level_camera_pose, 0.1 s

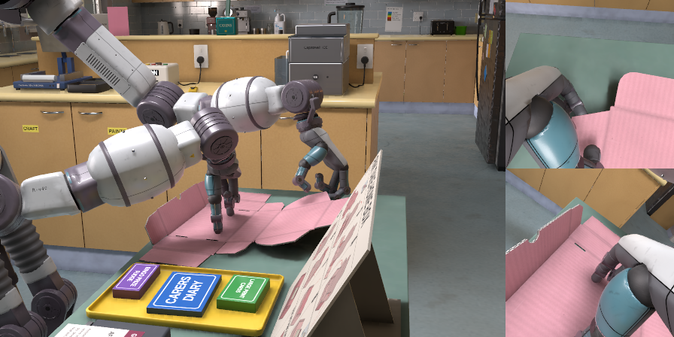R -75 467 1308, 2 100 0, 23 0 97, 60, tips 20 3 154, 22 113 155, 8 54 91. L 145 443 1365, -36 83 -43, -87 -47 -18, 26, tips 24 -25 133, 25 -87 135, 8 -54 93. Base. Camera 1269, 0 26 97, 100 2 0
R481617577502600500523500597060t500500500i500500500m500500500 L536611591464583457413453482026t500500500i500500500m500500500 B500500500

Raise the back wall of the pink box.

R481621576501600500524500597066t501496500i500503500 L536605592460582459415450484026i500498499m500499500
